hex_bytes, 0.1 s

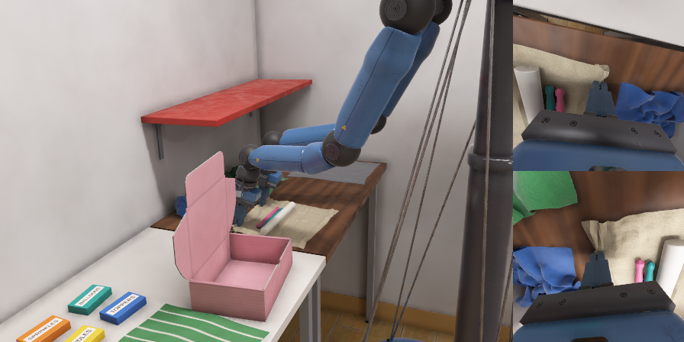R -12 621 1575, -22 97 10, 88 24 -41, 2. L -85 620 1413, -22 97 10, -88 -24 41, 2. Base. Camera 642, -1 31 95, 100 5 0

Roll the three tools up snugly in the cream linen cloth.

8018047B780B7F97E6F8E7FF7FC7B77F18007FFFFF800800800
